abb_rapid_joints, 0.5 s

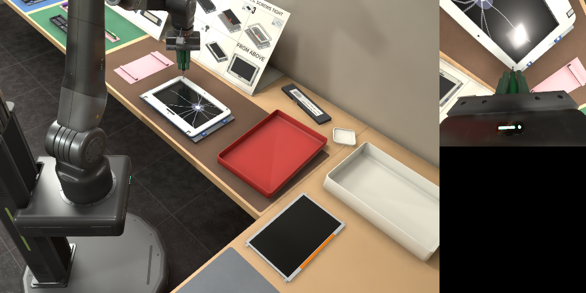R joints -63 31 84 0 65 153, 336 404 81, 1 -1 -100, -100 -2 -1, 17. Torso joints 348. Base. Camera 370 -765 900, 7 69 -72, 100 -4 5
MoveAbsJ [-63.4,31.2,84.1,-0.5,64.9,152.5], vmax, fine, tool0;
g_MoveTo 17.0;
Set_torso [348.3];
Set_base [0.0,0.0,0.0];

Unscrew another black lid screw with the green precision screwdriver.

MoveAbsJ [-63.5,31.5,84.7,-0.7,63.5,84.8], vmax, fine, tool0;
g_MoveTo 7.6;
